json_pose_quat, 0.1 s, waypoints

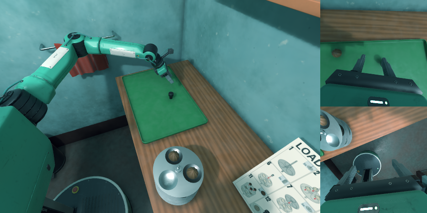R 451 -217 302, 0 0 -100, 0 -100 0, 110. L 675 546 116, 52 -2 -85, -3 -100 0, 50. Base. Camera 517 -195 706, 7 66 -74, 99 -16 -4
{"right": {"position": [0.451, -0.217, 0.302], "rotation": [0.000, 1.000, 0.000, -0.001], "gripper": 0.110}, "left": {"position": [0.675, 0.546, 0.116], "rotation": [0.007, 0.963, -0.015, 0.270], "gripper": 0.050}, "base": [0.000, 0.000, 0.000]}

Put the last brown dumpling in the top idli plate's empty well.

{"right": {"position": [0.451, -0.218, 0.302]}, "left": {"position": [0.683, 0.643, 0.099], "rotation": [0.004, 0.962, -0.013, 0.272]}}
